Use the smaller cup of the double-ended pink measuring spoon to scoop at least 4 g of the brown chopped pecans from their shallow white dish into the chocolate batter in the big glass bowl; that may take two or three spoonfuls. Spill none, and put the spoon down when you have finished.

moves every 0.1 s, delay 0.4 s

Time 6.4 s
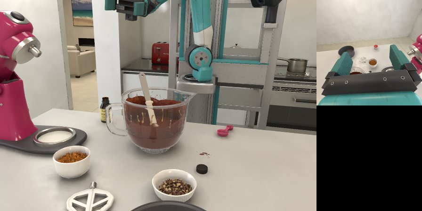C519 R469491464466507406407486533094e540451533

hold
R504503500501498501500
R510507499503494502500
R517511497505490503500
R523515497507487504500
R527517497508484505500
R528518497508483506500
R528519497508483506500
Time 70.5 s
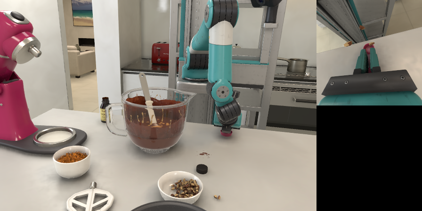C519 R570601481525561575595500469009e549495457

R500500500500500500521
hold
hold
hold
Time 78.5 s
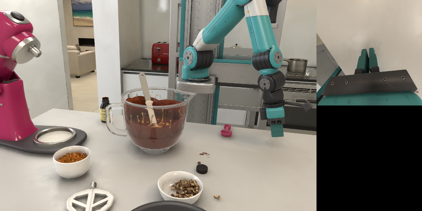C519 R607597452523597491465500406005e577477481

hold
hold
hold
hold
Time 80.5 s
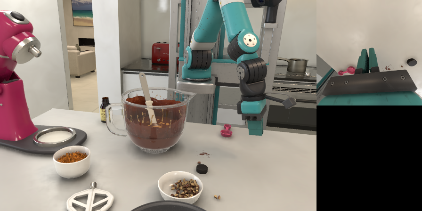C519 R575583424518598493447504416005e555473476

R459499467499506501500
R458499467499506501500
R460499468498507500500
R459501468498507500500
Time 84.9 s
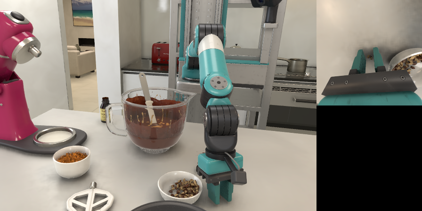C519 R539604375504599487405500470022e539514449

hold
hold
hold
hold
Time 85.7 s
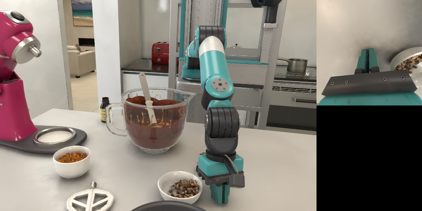C519 R538605375504599488404500473005e540516449

hold
R500492500
R500485500
R500481500
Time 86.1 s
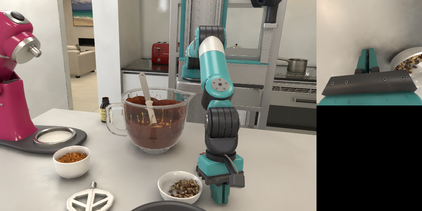C519 R538605375504599488404500473005e540516449

R500484500
R500490500
hold
hold
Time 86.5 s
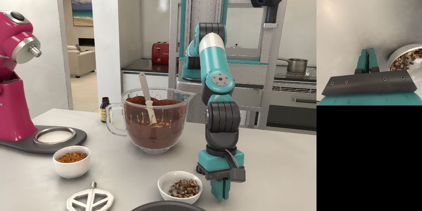C519 R538601375504599488404500473005e540514449

hold
hold
hold
hold
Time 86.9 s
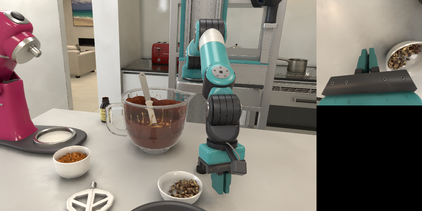C519 R538597375504599488404500473005e540511450

hold
hold
hold
hold
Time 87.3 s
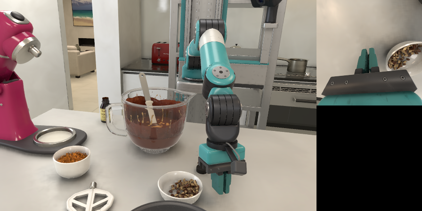C519 R538597375504599488404500473005e540511450

R497491500500498500500
R492482500500496500500
R480476501498493500500
R469479502497490499500
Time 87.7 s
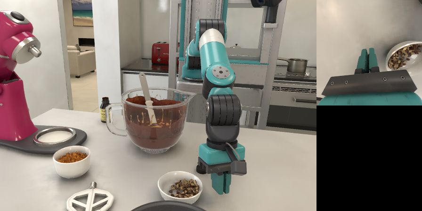C519 R538597375504599488404500473005e540511450

R459490502496489499500
R455503502495488498500
R463517501495490498500
R476524501496492498500
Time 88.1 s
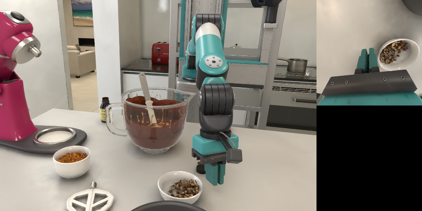C519 R533590376505599487406500465005e537507452

R489524500497495498500
R493518500498497498513
R498509500
R499504500
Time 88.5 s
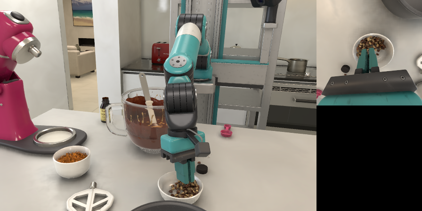C519 R516593376510598481413499451005e525507454

hold
R500500500500500500500
hold
R500498500500499501500
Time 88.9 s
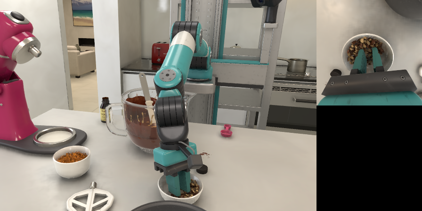C519 R514599376513597480415500448018e522513453

R501491503501495504500
R503482506502491507500
R504478509503488509500
R505479513504486510500
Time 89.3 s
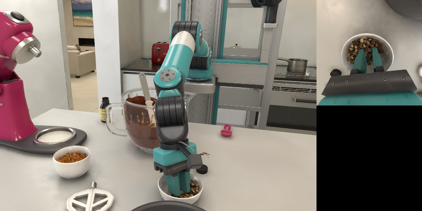C519 R514599376513597480415500447018e522513453

R507483518505486510500
R509487523506485510500
R510492527506485509500
R511496528506486509500
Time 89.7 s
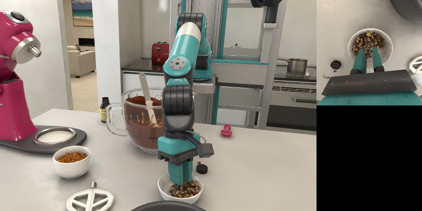C519 R515592379505599484423493436018e525507454

R511498528506486509500
R511499529506485509500
R511499530506485509500
R512499529506486508500
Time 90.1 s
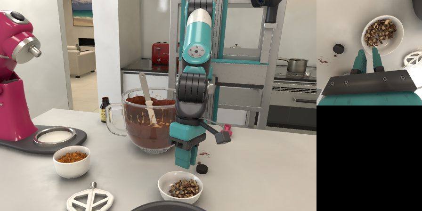C519 R518587389494599491440489420018e532496457

R511501529507486509500
R510503528506486509500
R510507524506486509500
R508511521506486509500
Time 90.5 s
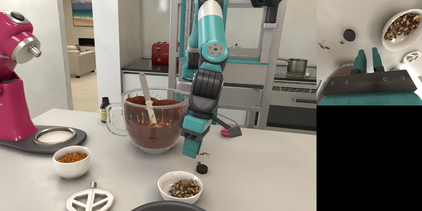C519 R522587400483599496458490410018e539489462

R507517517506486509500
R504520513505487509500
R502519508504490507500
R500514505502492505500
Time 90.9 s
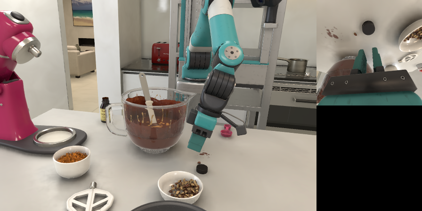C519 R527589413469595500482495402018e546484464

R499507502
hold
hold
R500500500
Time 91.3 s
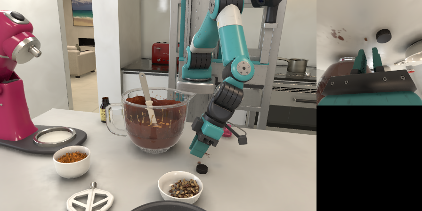C519 R529597417459591500499500400018e553488462

R500501500500500500495
R500505500
R500508500
R500509500
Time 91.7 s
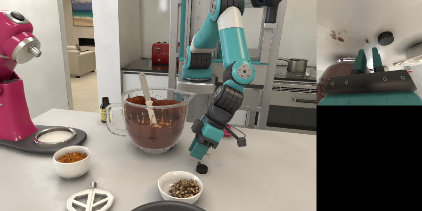C519 R528598418458591499501500400018e553489461

R500509500
R500508500
R500506500
R500503500
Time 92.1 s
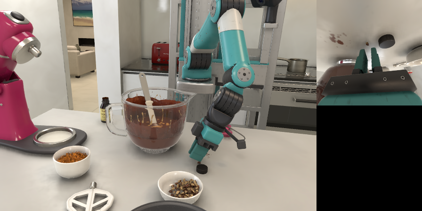C519 R528600418458591499501500400013e554491460

hold
hold
R500500500500500500494
hold
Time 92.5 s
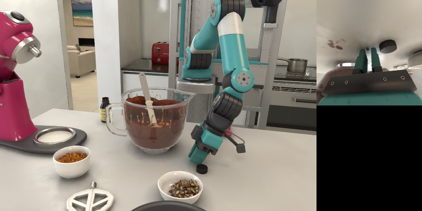C519 R528603418458591499501500400013e554493459

hold
hold
hold
hold
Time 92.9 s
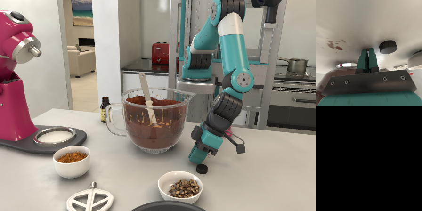C519 R528603418458591499501500400005e554493459

hold
hold
hold
hold
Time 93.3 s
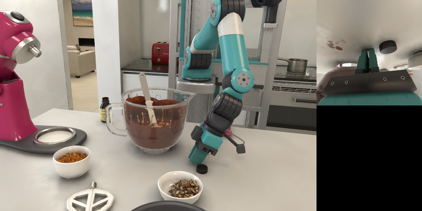C519 R528603418458591499501500400005e554493459

hold
R500492501
R500485501
R500482500
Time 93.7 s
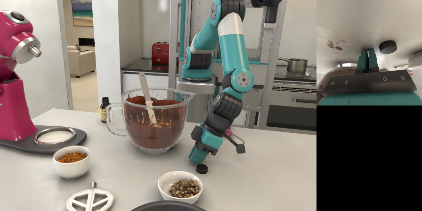C519 R528603418458591499501500400005e554493459

R500484499
R500489500
hold
hold
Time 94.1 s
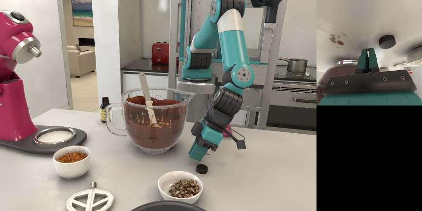C519 R528599418458591499501500400005e554491460

hold
hold
hold
hold
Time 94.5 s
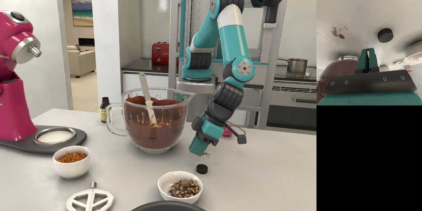C519 R528596418458591499501500400005e553488462

hold
hold
hold
hold
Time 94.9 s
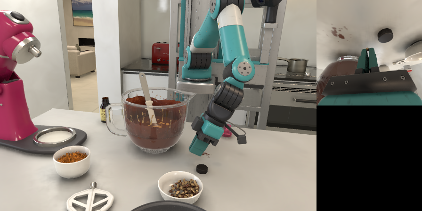C519 R528596418458591499501500400005e553488462

R501493497501502499500
R500485493501504497500
R495479485500506495500
R490479476499508494500
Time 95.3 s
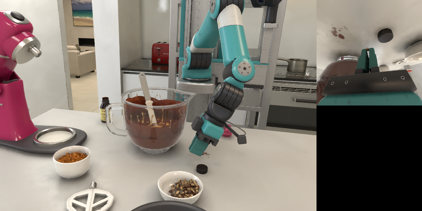C519 R528596418458591499501500400005e553488462

R484485465499509493500
R480493458498510492500
R477500455498510492500
R477502455498510492500
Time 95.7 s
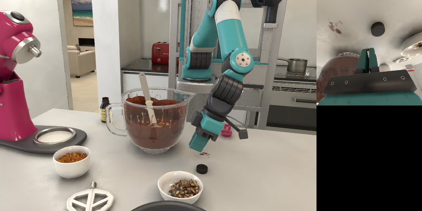C519 R527589413462593502495500400005e551486463

R477509457497510493500
R480515462497510494500
R486522472498508495500
R491525483499506497500
